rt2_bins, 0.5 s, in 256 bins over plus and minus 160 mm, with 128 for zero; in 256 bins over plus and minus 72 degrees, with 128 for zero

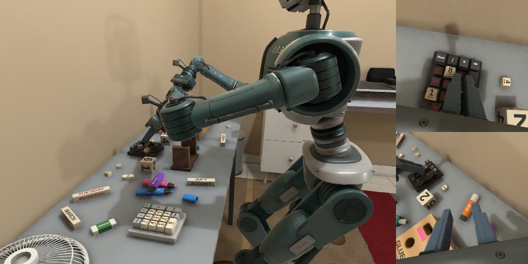R 535 -265 151, 43 63 -64, 82 -57 0, 29. L 557 -11 54, 61 -7 -79, -10 -99 0, 5. Base. Camera 183 864 426, 19 -92 -35, -98 -20 0

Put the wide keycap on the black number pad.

0 128 128 128 128 128 128 188 128 128 126 128 128 128 255 128 128 128
